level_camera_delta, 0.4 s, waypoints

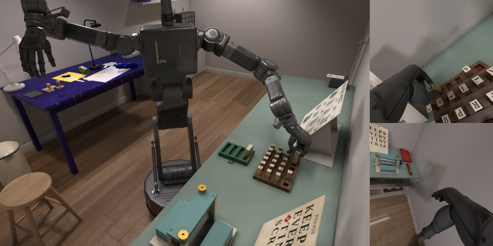R -499 242 798, 0 100 0, 13 0 -99, 96, tips 15 -12 123, 21 106 124, 4 106 125, -13 107 122, -28 104 102. L 461 645 774, 1 100 0, -82 0 57, 3, tips 15 -35 124, 16 -61 125, 6 -44 69, -10 -40 60, -21 -40 54. Base. Camera 722, -2 52 85, 100 3 0

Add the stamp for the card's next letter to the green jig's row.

R500500500 L478451504500537501497t501489497i502510497m500500496r500499497l500499497 B500500500
